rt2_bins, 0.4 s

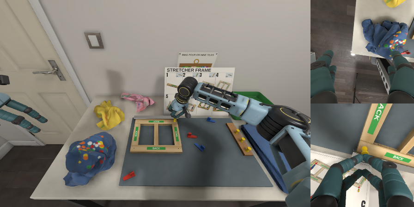R 565 -190 880, 24 5 -97, -19 98 1, 0, tips 18 -4 130, 19 7 131, -19 5 130, -19 -6 130. L 401 372 1082, 0 0 -100, 0 -100 0, 112, tips 19 66 131, 19 -66 131, -19 -66 131, -19 66 131. Base. Camera 138 -11 1357, 74 -11 -66, -14 -99 0

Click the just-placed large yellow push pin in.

0 104 66 128 127 127 110 202 128 113 131 128 146 133 128 146 133 128 111 133 127 128 128 128 128 128 0 128 128 128 128 128 128 128 128 128 128 128 128 128 128 128
